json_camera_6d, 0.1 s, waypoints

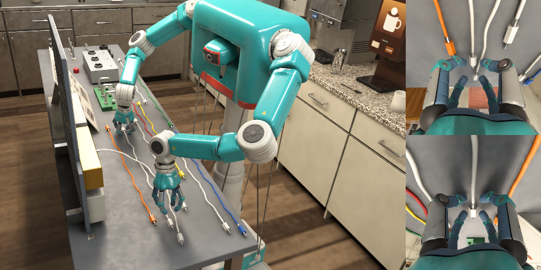R -348 -19 1643, -16 71 69, -91 -37 17, 36, tips 0 -24 122, 24 0 123, 0 25 123, -25 0 123. L -108 228 1179, 4 95 32, 37 -31 88, 37, tips 0 25 123, 25 0 123, 0 -25 123, -25 0 123. Base. Camera 881, 6 -85 -52
{"right": {"position": [-0.348, -0.019, 1.643], "rotation": [-0.371, 0.601, -0.707, -0.914, -0.369, 0.167], "gripper": 0.036, "thumb": [0.000, -0.024, 0.122], "index": [0.024, 0.000, 0.123], "middle": [0.000, 0.025, 0.123], "ring": [-0.025, 0.000, 0.123]}, "left": {"position": [-0.108, 0.228, 1.179], "rotation": [-0.930, -0.079, 0.359, 0.365, -0.314, 0.876], "gripper": 0.037, "thumb": [0.000, 0.025, 0.123], "index": [0.025, 0.000, 0.123], "middle": [0.000, -0.025, 0.123], "ring": [-0.025, 0.000, 0.123]}, "base": [0.000, 0.000, 0.000]}

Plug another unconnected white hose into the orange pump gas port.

{"right": {"position": [-0.349, -0.017, 1.645], "rotation": [-0.372, 0.604, -0.705, -0.914, -0.369, 0.167], "gripper": 0.030, "thumb": [0.000, -0.022, 0.123], "index": [0.020, 0.000, 0.124], "middle": [0.000, 0.021, 0.123], "ring": [-0.020, 0.000, 0.123]}, "left": {"position": [-0.108, 0.228, 1.180], "rotation": [-0.933, -0.073, 0.353, 0.358, -0.318, 0.878], "gripper": 0.037, "thumb": [0.000, 0.026, 0.123], "index": [0.025, 0.000, 0.123], "middle": [0.000, -0.025, 0.123], "ring": [-0.026, 0.000, 0.123]}, "base": [0.000, 0.000, 0.000]}
